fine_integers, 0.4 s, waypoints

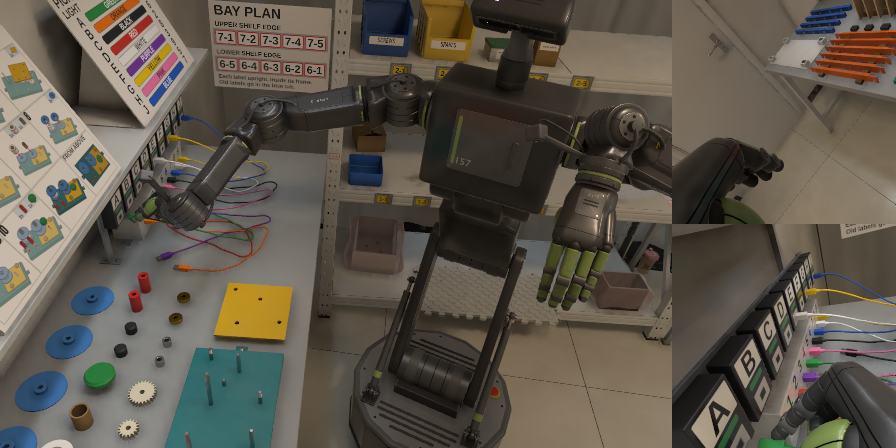R 431 -696 137, 26 -74 -62, -94 -35 3, 2, tips 14 34 125, 16 57 127, 7 45 62, -10 43 56, -22 42 50. L 460 177 373, 0 0 -100, -100 0 0, 96, tips 15 12 123, 21 -106 124, 4 -106 125, -13 -107 122, -28 -104 102. Base. Camera 1153 124 889, -73 -32 -60, -44 90 6
43053,-69624,13660,20130,-13701,9550,195,1449,3413,12510,1620,5728,12661,665,4489,6242,-1033,4320,5560,-2191,4233,5042,46031,17743,37261,22221,-22194,-21,9600,1507,1199,12309,2109,-10564,12424,398,-10618,12530,-1254,-10691,12154,-2814,-10436,10223,0,0,0

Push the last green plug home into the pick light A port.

43146,-69746,13432,19909,-14162,9444,0,1802,5055,11992,1881,4083,12043,663,4491,6235,-1070,4359,5565,-2153,4246,5011,46062,17721,37227,22225,-22204,-25,9600,1507,1199,12309,2109,-10564,12424,398,-10617,12530,-1254,-10691,12154,-2814,-10436,10223,11,-17,3
